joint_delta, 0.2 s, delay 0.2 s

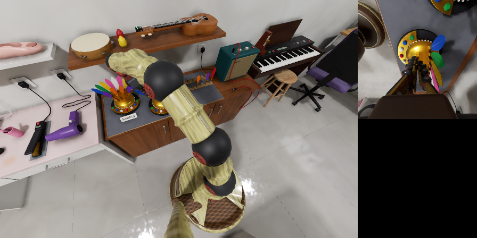R joints -27 26 22 65 -22 76 -61, 659 210 192, 4 -39 -92, 100 10 0, 2. Torso joints 33. Base. Camera 43 176 808, 49 -15 -86, -29 -96 0

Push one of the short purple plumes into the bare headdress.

R502503505503492494504498 B500500500
